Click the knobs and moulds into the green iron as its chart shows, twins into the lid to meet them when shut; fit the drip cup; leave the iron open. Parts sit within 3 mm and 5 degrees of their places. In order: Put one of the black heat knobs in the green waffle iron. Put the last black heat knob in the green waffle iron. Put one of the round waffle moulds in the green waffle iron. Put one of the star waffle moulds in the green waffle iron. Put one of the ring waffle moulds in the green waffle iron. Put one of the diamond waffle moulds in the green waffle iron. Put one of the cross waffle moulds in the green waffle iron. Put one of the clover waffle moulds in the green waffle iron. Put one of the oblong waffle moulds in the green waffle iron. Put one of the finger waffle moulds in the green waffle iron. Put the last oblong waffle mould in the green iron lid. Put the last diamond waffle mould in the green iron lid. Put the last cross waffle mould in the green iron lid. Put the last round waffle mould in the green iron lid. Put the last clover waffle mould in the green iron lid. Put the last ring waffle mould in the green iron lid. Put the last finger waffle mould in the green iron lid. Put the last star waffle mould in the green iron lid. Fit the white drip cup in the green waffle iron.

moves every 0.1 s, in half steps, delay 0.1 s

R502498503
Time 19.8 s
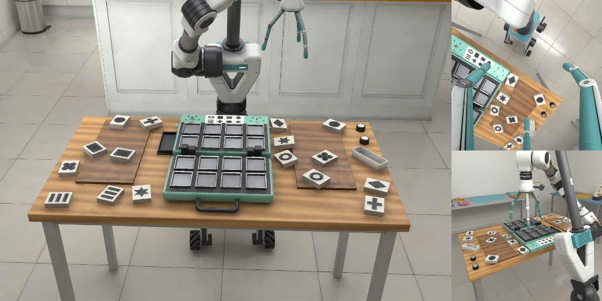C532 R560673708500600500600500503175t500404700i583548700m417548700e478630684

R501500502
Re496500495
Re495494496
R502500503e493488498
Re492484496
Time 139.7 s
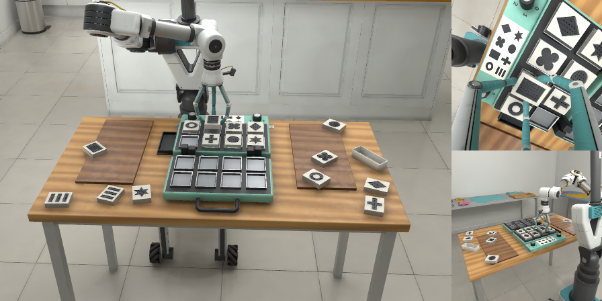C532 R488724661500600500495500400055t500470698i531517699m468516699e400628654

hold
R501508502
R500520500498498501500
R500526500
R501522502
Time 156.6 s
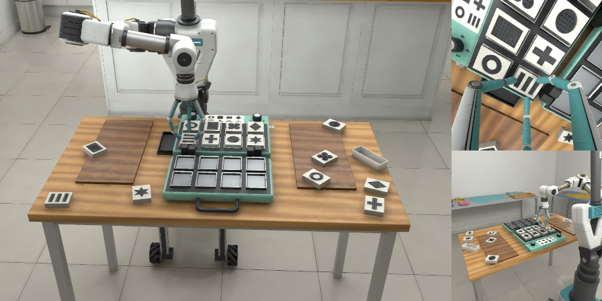C532 R467724636500600500497500400051t500467699i528516699m473516699e379636656

R418466502500478500500m497502500e422500540
R390478501500472500500t500497500i503502500m497502500e398516551
R377484501498470501500t500497500m497502500e392520560
R372492504500468503500t500495500i504502500m496502500
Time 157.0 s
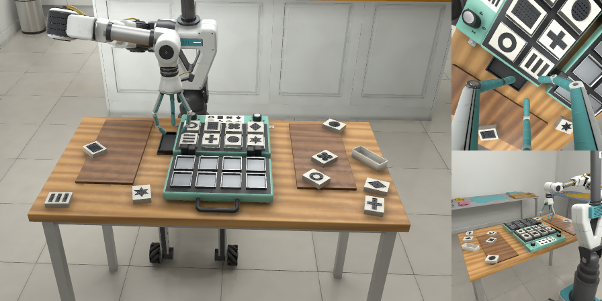C532 R452718635501600500510500401060t500463699i532518699m469518699e367635663

R373494502500468503500t500497500
R374498503501468502500t500495500i505503500m495503500
R376498502501468502500t500497500i503502500m497502500e408542578
R376498502501468502500t500496500i504502500m496502500e418538580
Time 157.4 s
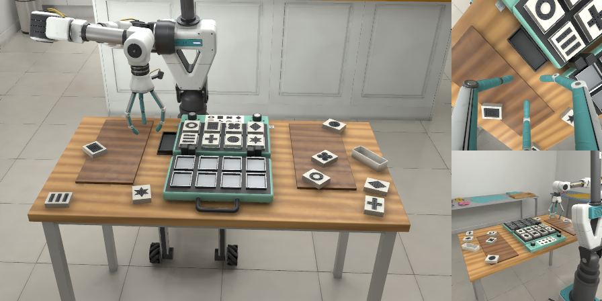C532 R428718636501600500530499405071t500458699i536521699m464521699e348641675

R373498502500468503500e425540583
R373500502500468503500i502501500e428544587
R376504502500468503500e437544586
R377514501500470503500
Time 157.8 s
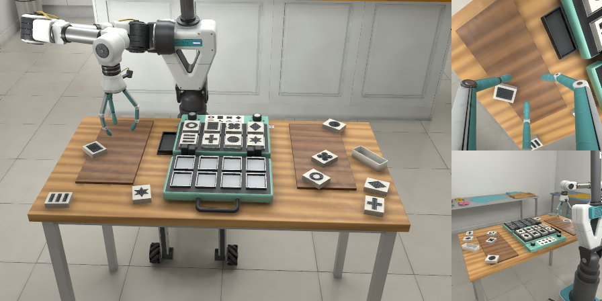C532 R405718636501600500548500413077t500455699i539522699m461522699e334648690

R384522500500470503500
R408534502500474503500
R437540503500478503500
R468536502
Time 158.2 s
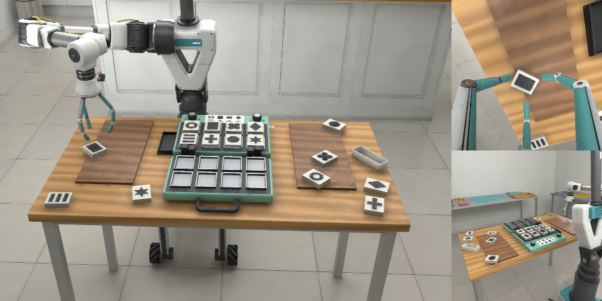C532 R385723636501600500563500422077t500455699i539522699m461522699e325656704

R488526501
R500514503500498500500
R503506500
hold
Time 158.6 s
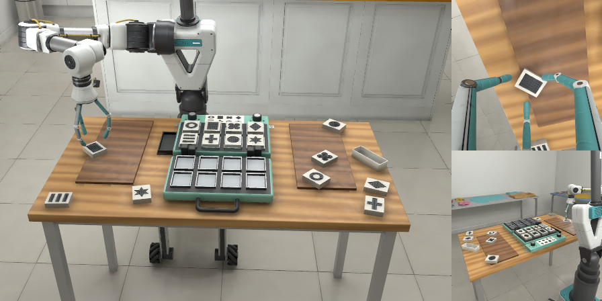C532 R382728636500600500566500425077t500455699i539522699m461522699e323659706

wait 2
R502498503
hold
R502502503
R502518503
R504538502t500502500i498499500m502499500
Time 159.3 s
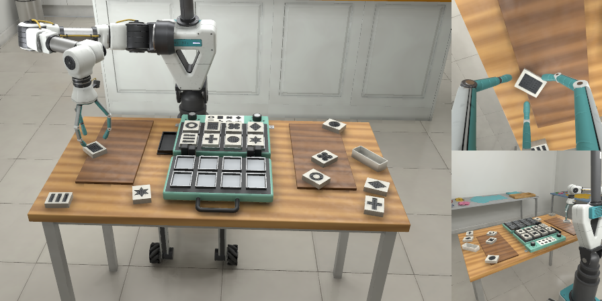C532 R382728636500600500566500425077t500455699i539522699m461522699e323660706

R503548500t500505500i494497500m506497500e497512502
R503546500t500501500i498499500m501499500
R501528502498500501500
R502512503i502501500
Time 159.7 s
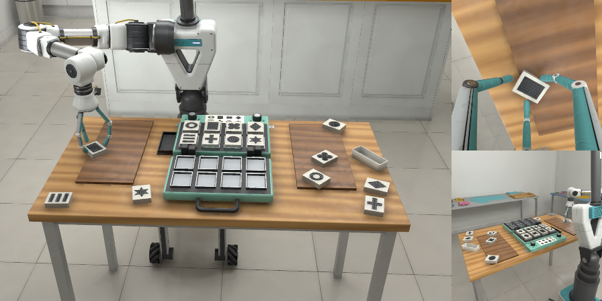C532 R382736636500600500566500425069t500459699i535520699m465520699e323661706

hold
Rt500502500i498499500m502499500
Rt500508500i492496500m507496500
R501498502t500501500i498499500m502500500
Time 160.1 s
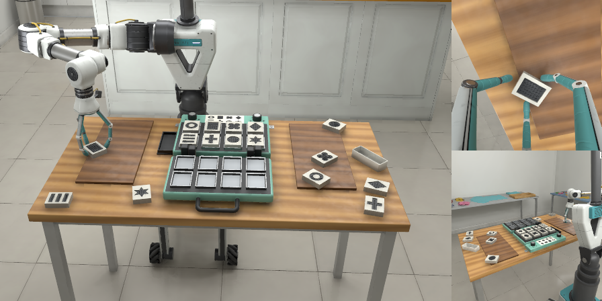C532 R382738636500600500566500425072t500457699i537521699m463521699e323662706

Rt500506500i493496499m508496499
Rt500510498i486492497m514492497
Rt500516497i479488495m521488495
hold
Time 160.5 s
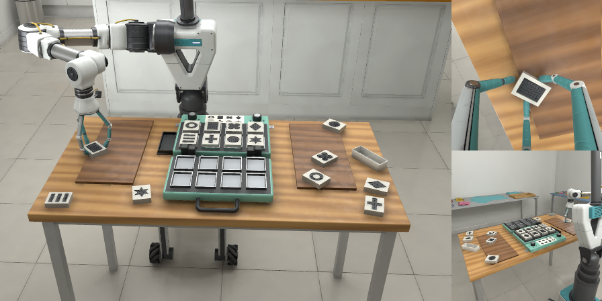C532 R382738636500600500566500425059t500466699i532517699m468517699e323662706

Ri480491495m520492495
R504498502
hold
Ri479492495
hold
R501498502
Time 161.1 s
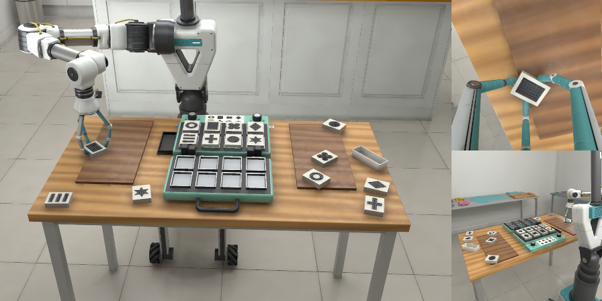C532 R382738636500600500566500425055t500469698i532515699m468515698e323662706

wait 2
R503480500500502500500
R507458500500504500500
R521428491500510500500i479493495m521493495
R539410482500514500500
R566414467500520500500e534448439
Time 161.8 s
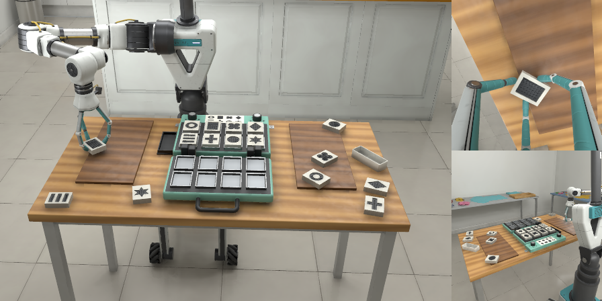C532 R383732635500600500564500423055t500469698i532515699m468515698e324660705

R589428455500522500500
R607452446500522500500
R615468442500522500500
R617484443500524500500
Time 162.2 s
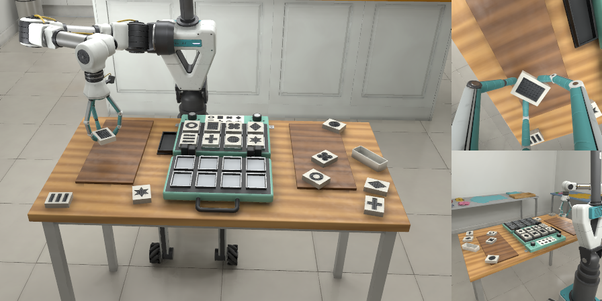C532 R397720627500600500554500416055t500469698i532516699m468515698e332650692

R616492441500524500500e578470410
R616496441499524498500m521494495e587472416
R616496441499522498500
R617496443497522500500i478493495
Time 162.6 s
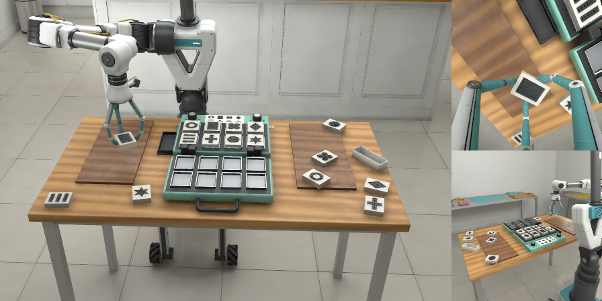C532 R418718616500600501541501409055t500469698i532516699m468516699e347644674

R618498440497522500500
R618498440497524500500e603492434
R616496441499524498500e608492440
R616494441499522498500
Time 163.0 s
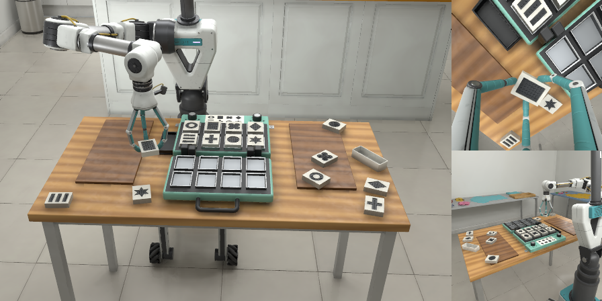C532 R439718605499600500527501404055t500469698i532516699m468516699e366642660

R616494441499522498500
R616496441497522500500i478494495
R616500441497524500500e626514461
R616502441497522500500e633516469
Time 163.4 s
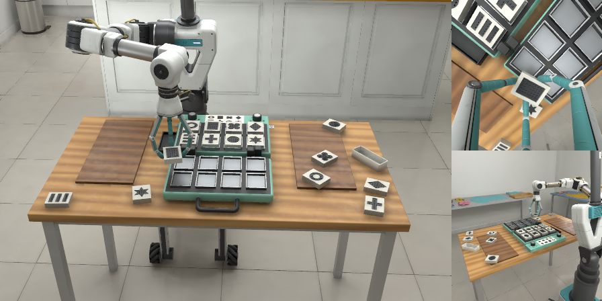C532 R460718594500600501513501401055t500469698i532516699m468516699e388642650

R611506445497522500500i478493495m522494496e633522476
R593512454497520500500t500507499m522494495e618526483
R570518464497516500500e591528491
R540520480m523493495
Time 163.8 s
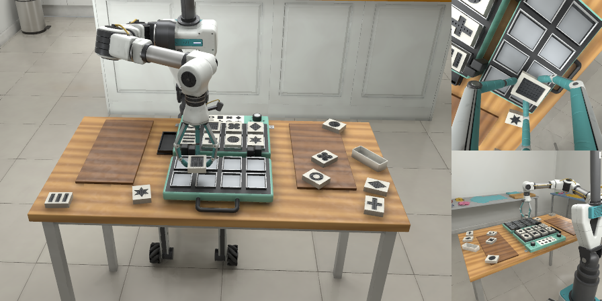C532 R480719584500600501499501400055t500470698i531517699m468516699e412645646

R518516494
R504510502
R500506503
hold
